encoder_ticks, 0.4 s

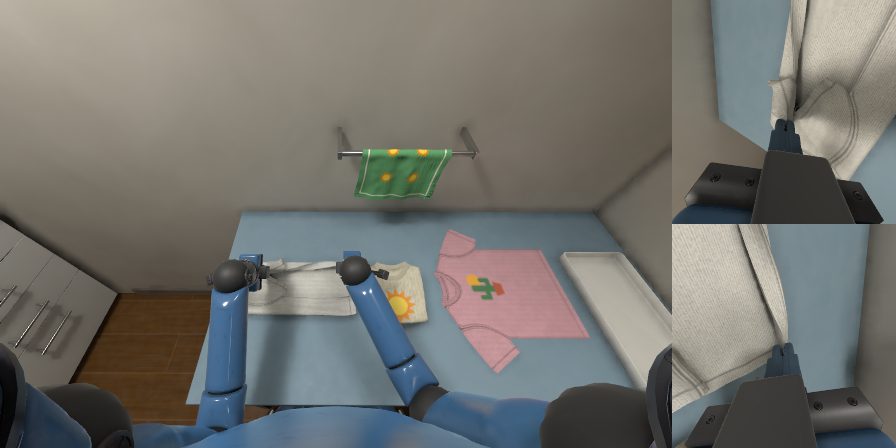R joints -27 3 102 -15 -76 -63, 530 -46 35, 54 0 -84, 84 -1 54, 4. L joints 2 -8 123 2 -83 -93, 488 226 85, 53 -1 -85, -85 1 -53, 2. Torso joints 671. Base. Head 0 52. Camera 106 0 791, 62 0 -78, 0 -100 0
1737,2081,3213,1880,1181,1336,4,2074,1958,3452,2066,1100,993,2,671,0,0,2048,2048,2635

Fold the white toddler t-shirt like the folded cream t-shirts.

1715,2035,3226,1832,1265,1378,1,2079,1849,3465,2073,1260,984,0,671,0,0,2048,2048,2637
